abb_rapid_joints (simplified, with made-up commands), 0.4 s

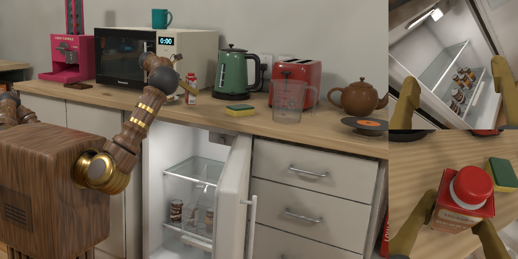R joints 147 14 58 80 88 88 89, 569 -185 956, 66 -52 -55, -62 -79 0, 44. L joints 120 53 29 142 -56 45 120, 401 92 672, 63 -78 -7, -75 -57 -33, 100. Torso joints 24. Camera -761 -1001 1237, 83 49 -27, 52 -85 3
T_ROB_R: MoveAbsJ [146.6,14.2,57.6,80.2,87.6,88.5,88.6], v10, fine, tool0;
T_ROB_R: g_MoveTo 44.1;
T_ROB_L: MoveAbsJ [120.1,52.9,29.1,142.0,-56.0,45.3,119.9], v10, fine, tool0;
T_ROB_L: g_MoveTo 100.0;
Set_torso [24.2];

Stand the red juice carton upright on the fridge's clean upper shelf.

T_ROB_R: MoveAbsJ [156.4,21.0,62.4,100.7,92.0,91.3,95.0], v300, fine, tool0;
T_ROB_R: g_MoveTo 40.0;
